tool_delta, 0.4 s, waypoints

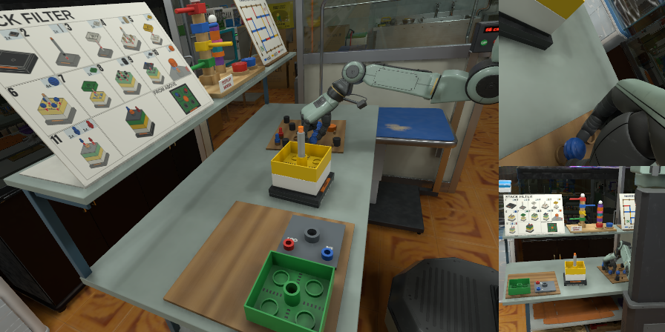R 187 450 930, -6 96 27, -98 -1 -17, 12, tips 20 35 148, 21 79 150, 8 52 80, -13 49 71. Base. Camera 494, -6 50 86, 99 12 0

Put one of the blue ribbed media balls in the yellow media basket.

R525518444500500498488t501508498i501493498m500501496r500501497
